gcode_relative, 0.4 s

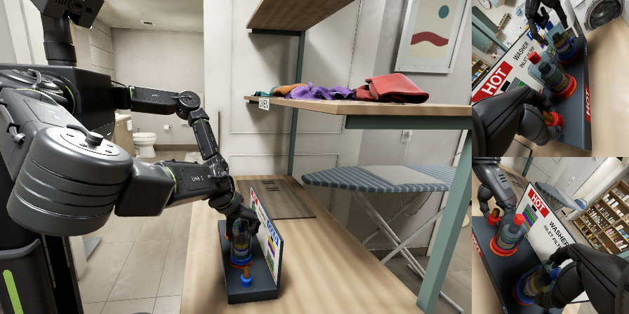R 502 -199 121, -1 0 -100, 95 30 -1, 50, tips 12 9 104, 21 70 105, 5 71 105, -8 34 49, -18 33 44. L 514 -2 55, 0 0 -100, -61 79 0, 19, tips 13 -24 104, 20 -56 105, 4 -56 105, -8 -34 49, -18 -34 44. Base. Camera 366 -722 493, 21 94 -27, 98 -21 2

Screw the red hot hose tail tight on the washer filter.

T1 G91 G1 X-0.8 Y-0.6 Z-0.8 A-0.1 B-0.2 C-12.7 S34.8
T1 M100 (ring) -0.1 0.9 -1.5
T1 M100 (little) -0.6 0.8 -1.1
T2 G91 G1 X0.0 Y-0.3 Z-0.2 A-0.1 B-0.1 C-12.6 S4.5
T2 M100 (thumb) -1.0 -0.4 -0.2
T2 M100 (index) 0.2 -1.0 1.0
T2 M100 (ring) 0.0 -0.5 -0.9
T2 M100 (little) -0.2 -0.9 -1.1
